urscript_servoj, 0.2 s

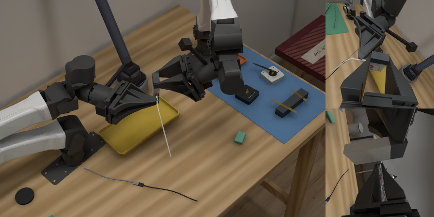R joints 73 -74 164 9 145 94, 232 -125 209, 95 31 -9, 7 7 99, 9. L joints 43 21 84 71 23 98, 218 -85 247, -61 -69 -39, -77 64 6, 35. Camera 854 -662 1071, -50 46 -74, 73 68 -7
servoj([1.2814, -1.2939, 2.8620, 0.1576, 2.5335, 1.6493]) # right
rq_move(225) # right
servoj([0.7497, 0.3611, 1.4692, 1.2453, 0.4052, 1.7053]) # left
rq_move(135) # left

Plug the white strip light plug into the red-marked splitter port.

rq_move(241) # right
servoj([0.7498, 0.3611, 1.4694, 1.2294, 0.4001, 1.7099]) # left
rq_move(151) # left
